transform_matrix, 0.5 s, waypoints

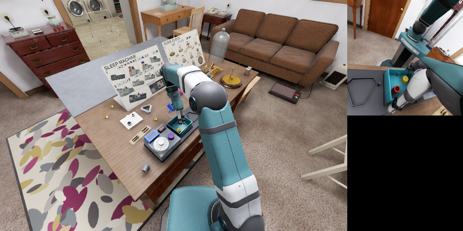R 495 200 104, 3 -17 -99, -97 -26 1, 96, tips 15 -12 123, 21 105 124, 4 106 125. Base. Head 7 50. Camera 17 182 653, 64 8 -76, 12 -99 0
matrix: 0.258 -0.966 0.032 0.495 -0.951 -0.260 -0.166 0.200 0.169 0.012 -0.986 0.104; gripper: 0.096; thumb: 0.015 -0.012 0.123; index: 0.021 0.105 0.124; middle: 0.004 0.106 0.125
base: 0.000 0.000 0.000
head: 0.118 0.865

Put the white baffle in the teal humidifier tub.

matrix: -0.155 -0.974 0.164 0.513 -0.940 0.095 -0.328 0.167 0.304 -0.205 -0.930 0.115; gripper: 0.048; thumb: 0.015 0.019 0.124; index: 0.021 0.079 0.125; middle: 0.004 0.080 0.125
head: 0.120 0.865
